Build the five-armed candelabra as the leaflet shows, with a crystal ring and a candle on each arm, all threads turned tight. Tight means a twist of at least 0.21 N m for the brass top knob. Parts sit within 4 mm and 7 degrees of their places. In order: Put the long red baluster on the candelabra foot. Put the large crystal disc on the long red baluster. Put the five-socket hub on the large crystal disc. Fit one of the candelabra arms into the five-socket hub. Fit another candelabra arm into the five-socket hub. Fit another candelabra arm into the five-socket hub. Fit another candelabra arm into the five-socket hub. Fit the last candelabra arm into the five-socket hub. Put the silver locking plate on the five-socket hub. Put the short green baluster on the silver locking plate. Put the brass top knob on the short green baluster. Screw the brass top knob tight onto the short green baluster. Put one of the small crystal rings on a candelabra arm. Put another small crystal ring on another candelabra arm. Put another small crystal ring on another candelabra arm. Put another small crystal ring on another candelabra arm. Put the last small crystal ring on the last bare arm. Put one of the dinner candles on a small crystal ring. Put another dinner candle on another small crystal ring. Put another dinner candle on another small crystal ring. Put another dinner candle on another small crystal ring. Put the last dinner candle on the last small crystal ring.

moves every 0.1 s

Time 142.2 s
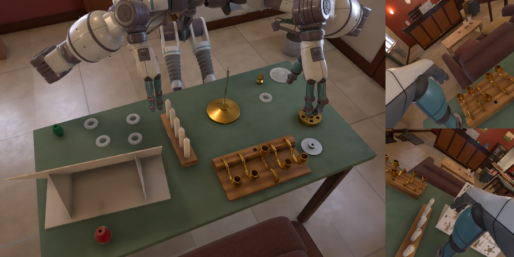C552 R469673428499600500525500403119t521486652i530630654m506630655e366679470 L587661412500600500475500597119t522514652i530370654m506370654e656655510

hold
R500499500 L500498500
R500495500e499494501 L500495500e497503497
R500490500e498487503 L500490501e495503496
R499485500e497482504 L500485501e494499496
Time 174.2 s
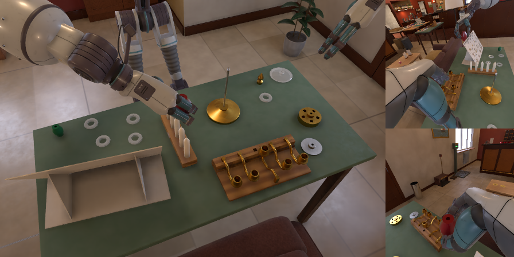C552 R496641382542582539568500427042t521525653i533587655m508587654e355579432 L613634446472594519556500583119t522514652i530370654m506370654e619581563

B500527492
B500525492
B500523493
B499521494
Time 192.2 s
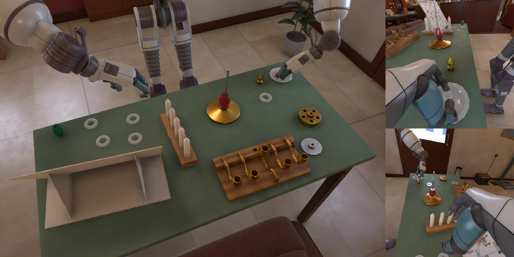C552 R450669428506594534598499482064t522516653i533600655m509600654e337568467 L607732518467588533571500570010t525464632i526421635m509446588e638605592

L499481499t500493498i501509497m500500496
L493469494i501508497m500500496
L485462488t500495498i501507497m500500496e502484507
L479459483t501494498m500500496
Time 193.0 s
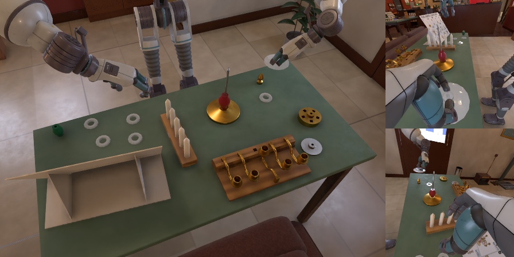C552 R450669428506594534598500482064t522516653i533600655m509600654e337568467 L592701505468589533571499570010t524464633i527422636m509445579e639596598

L472458478t501490497
L471458477500500501500e501492491
L471458477e501492488
L470459475500500501500e501493485
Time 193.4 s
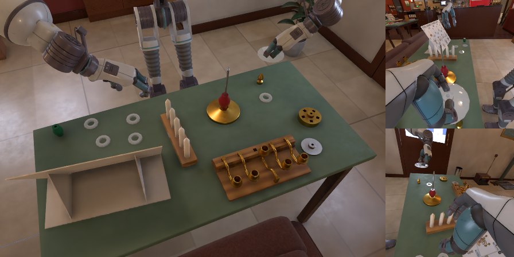C552 R450669428506594533598499482064t522516653i533600655m509600654e337568467 L580683495468589533571499570010t524464633i526422636m509444579e640593595

L468464476e501496481
L465466473e501497476
L463470471e500498471
L461475469e499498465
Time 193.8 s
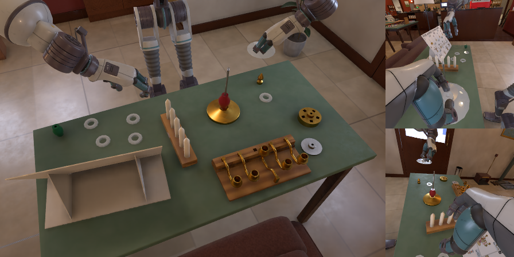C552 R450669428506594533598500483064t522516653i533600655m509600654e337568467 L566670484468588534571499570010t524464633i526422636m509444579e640591585

L460480468e497498461
L458486467e495500457
L457487466e494499457
L458490467e492499454
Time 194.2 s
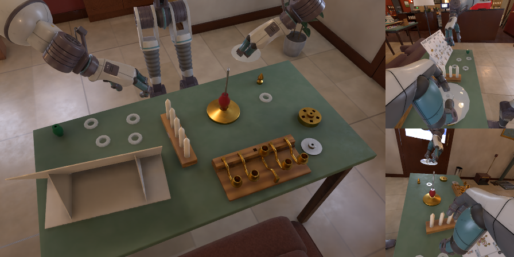C552 R450669428506594534598500483064t522516653i533600655m509600654e337568467 L548664470467588534571499570010t524464633i526422636m509444579e638591567

L460493468e490500456
L465497472e489501461
L472504479e490502469
L483512488e493506481
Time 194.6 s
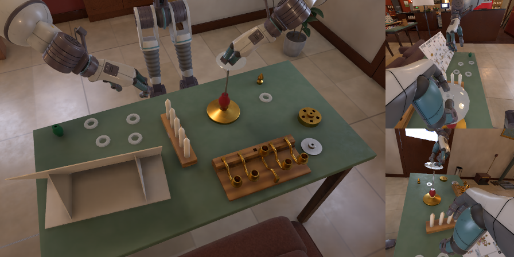C552 R450670428506594534598500483064t522516653i533600655m509600654e337568467 L535664459468588534571499570010t524464633i526422636m509444579e634591550

L494514495e497507492
L500509499e499504499
Le500502501
hold
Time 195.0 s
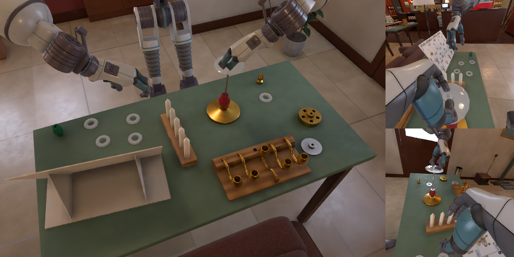C552 R450669428506594533598499482064t522516653i533600655m509600654e337568467 L534667458467588534571500570010t524464633i526422636m509444579e633593547

hold
hold
hold
L500504501499500501500
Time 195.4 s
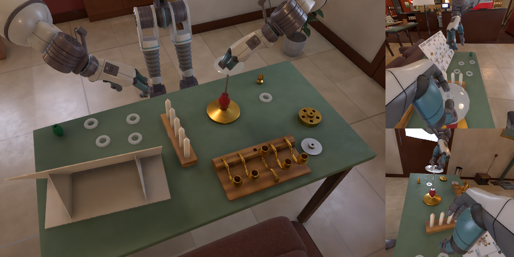C552 R450669428506594533598499482064t522516653i533600655m509600654e337568467 L534667458467588533571500570010t524464633i526422636m509444579e633593548

L500509502
L500511502499500501500
L500510501
L500513500
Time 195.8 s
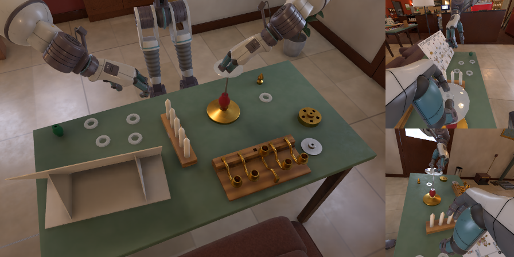C552 R450669428506594533598499482064t522516653i533600655m509600654e337568467 L534672459466588532571502570010t524464633i526422636m509444579e633595548

L500517500
L500524500e498509495
L500530500e497511494
L500534500e496515494
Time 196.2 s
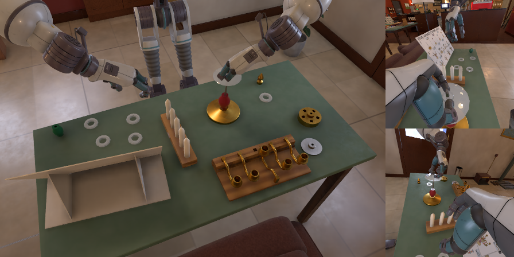C552 R450669428506594534598500482064t522516653i533600655m509600654e337568467 L534683459466588533571501570010t524464633i526422636m509444579e632600547

L501534500e495516495
L500536500e494517495
L500536500e494517495
L500532500e495516496
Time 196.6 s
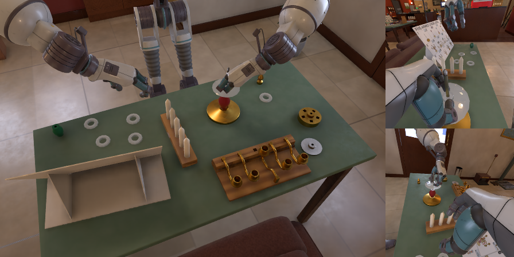C552 R450669428506594533598499482064t522516653i533600655m509600654e337568467 L534698459466588533571502570010t524464633i526422636m509444579e630607544

L500528501e496514496
L500519500
L501512500
L500506500
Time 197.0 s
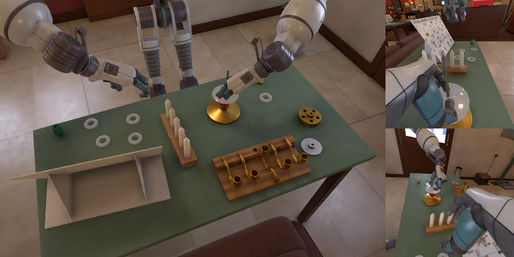C552 R450669428506594533598499482064t522516653i533600655m509600654e337568467 L534705458466588532571502570010t525464633i526422636m509444579e629612543

hold
hold
hold
Lt501492498i501508497
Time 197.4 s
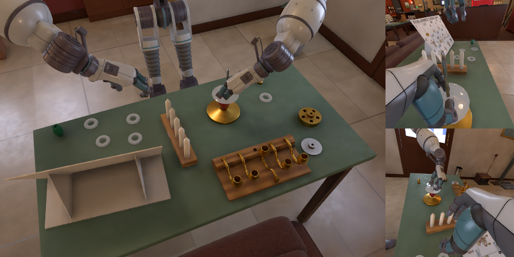C552 R450669428506594534598500482064t522516653i533600655m509600654e337568467 L534705458466588532571502570010t525464633i526422636m509444579e629611543

Lt500497499i500503499
Lt500501500i500499500
hold
Lt500501500i500499500
Lt500502500i500499500
Lt499504501i499497500
Lt499509503i499491500m500501504
Lt499510502i498488500m500500507
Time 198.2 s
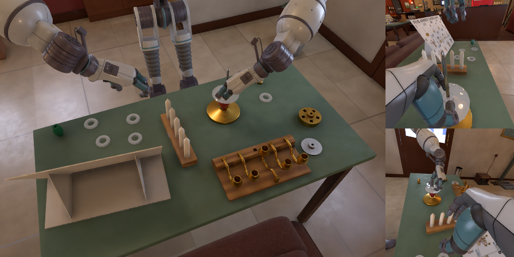C552 R450669428506594533598499482064t522516653i533600655m509600654e337568467 L534705458466588532571502570019t525470633i525415635m509445581e629612543

Lt499511501i499489500m500500507
Lt498508500i499492500m500500508
Lt499502501i500498501m500501508
Lt499498501i500503500m500501505
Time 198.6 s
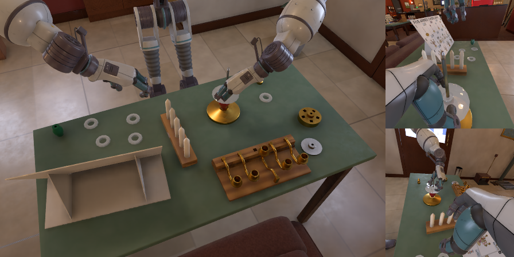C552 R450669428506594533598499482064t522516653i533600655m509600654e337568467 L534705458466588532571502570030t525477633i525407635m509446592e629612543

Lt500493500i501508499m500500499
Lt500490499i502511497m500501496
Lt500490498i502510498
Li500504500m500500496
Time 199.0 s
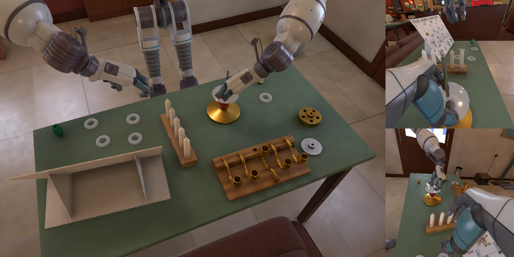C552 R450669428506594533598500482064t522516653i533600655m509600654e337568467 L534706459466588532571502570013t526467631i527420632m509447588e629612543

Lt499499500i499499501m500500496
Lt498508502i498491503m499499505
Lt498510502
L501500500t497510502m500499506
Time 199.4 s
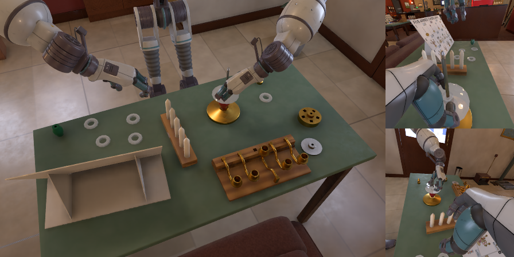C552 R450669428506594533598499482064t522516653i533600655m509600654e337568467 L534705458466588532571502570023t525472632i525412635m508446592e629612543

L503493499t498507502i500497501
L505483496
L508471493t500499501i500499500
L509464491t501496499i500500499e504482502
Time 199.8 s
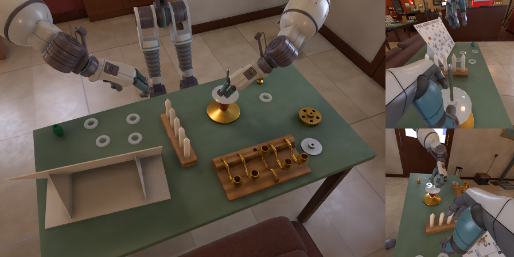C552 R450669428506594533598499482064t522516653i533600655m509600654e337568467 L537697457466588532571502570028t523476634i525410636m509446593e630609544

L509463490e504480500
L508466491
L507475494
L506481495
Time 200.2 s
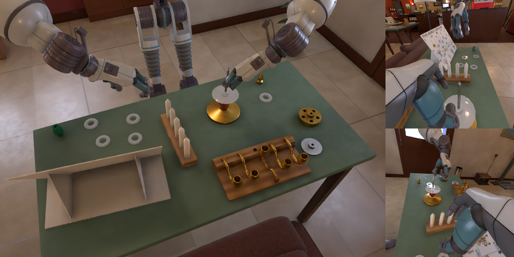C552 R450669428506594533598499482064t522516653i533600655m509600654e337568467 L540684453466589532571502570025t524473633i525411635m509446593e631602545

L503490498
hold
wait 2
Lt500500502i500499503m500500501
Lt501506510i500491512m499499514
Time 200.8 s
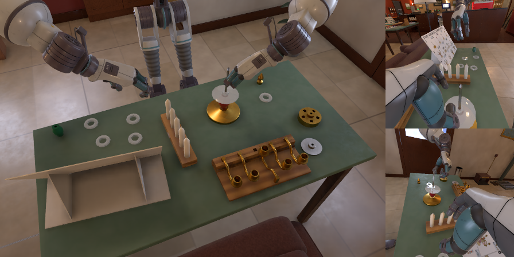C552 R450669428506594533598499482064t522516653i533600655m509600654e337568467 L540682453466588532571502570025t524473634i525410636m509446593e632601545

Lt501521519i501476519m498487538
Lt500529517i506467514m499452555
Lt498530508i506475506m501429543
Lt498519500i507490500m502441519
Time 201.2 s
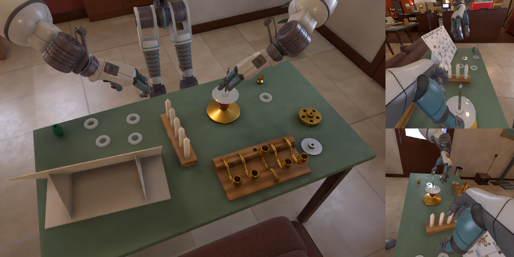C552 R450669428506594533598499482064t522516653i533600655m509600654e337568467 L540682453466588532571502570095t524503654i530375654m507401652e632601545

Lt498509498i504498500m502471502
Lt498505499i502497500m501490500
Li501498500m500497500
Li500498500
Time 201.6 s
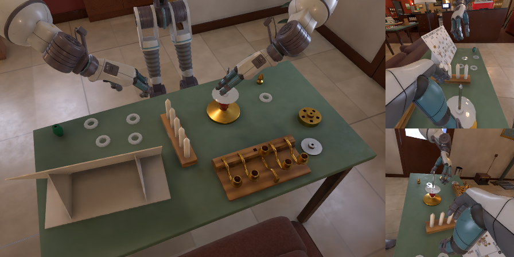C552 R450669428506594533598499482064t522516653i533600655m509600654e337568467 L540682453466588532571502570119t521514652i533371654m509370655e632601545

hold
hold
L508504499t500492502i500504501m500503500
L518507498t500491502i500505501m500505500
L529511498t500493501i500504500e502503507
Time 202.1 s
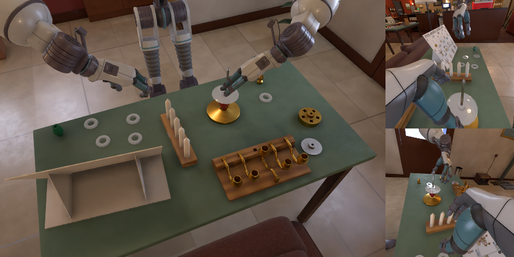C552 R450669428506594533598499482064t522516653i533600655m509600654e337568467 L545684452466588532571502570109t522507654i533380656m509374655e632602546

L537514498500500499500i501499499m500505500e502503508
L544517497i501496498m500504500e502505509
L548519497500500499500i501495498e502507508
L549520497t500497501i500492498e501508507
